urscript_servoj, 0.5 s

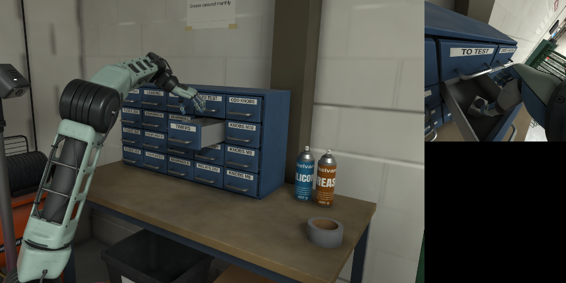R joints -21 17 52 72 -61 79 96, 695 427 1192, 25 26 -93, 94 -31 17, 57, tips 13 5 105, 18 75 105, 3 74 105, -11 74 102, -23 76 92. Camera 542 -834 1363, 17 96 -22, 98 -17 2
servoj([-0.3711, 0.2995, 0.9107, 1.2648, -1.0569, 1.3701, 1.6763])
rq_move(75)
set_thumb([0.013, 0.005, 0.105])
set_index([0.018, 0.075, 0.105])
set_middle([0.003, 0.074, 0.105])
set_ring([-0.011, 0.074, 0.102])
set_little([-0.023, 0.076, 0.092])

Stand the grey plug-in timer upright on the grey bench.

servoj([-0.3791, 0.3108, 0.8862, 1.3509, -1.0779, 1.3151, 1.7573])
set_thumb([0.012, 0.005, 0.105])
set_ring([-0.011, 0.075, 0.103])
set_little([-0.024, 0.076, 0.091])
